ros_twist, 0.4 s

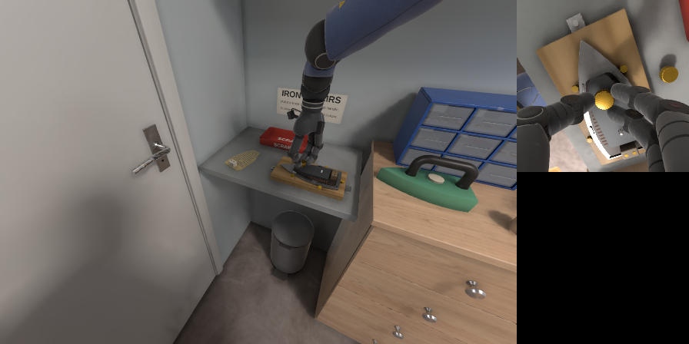R 699 28 932, 0 0 -100, 81 -59 0, 17, tips 0 -21 176, 15 19 178, -15 16 177. Base. Camera 138 23 1301, 75 23 -62, 28 -96 0

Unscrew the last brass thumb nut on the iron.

twist: {linear: {x: 0.005, y: 0.004, z: 0.013}, angular: {x: 0.01, y: 0.00, z: -1.94}}
gripper: {position: 0.025}
thumb: {thumb_x: 0.000, thumb_y: -0.008, thumb_z: 0.001}
index: {index_x: 0.000, index_y: 0.008, index_z: 0.000}
middle: {middle_x: 0.000, middle_y: 0.015, middle_z: 0.000}
cmd_vel: {linear: {x: 0.000, y: 0.000}, angular: {z: 0.000}}
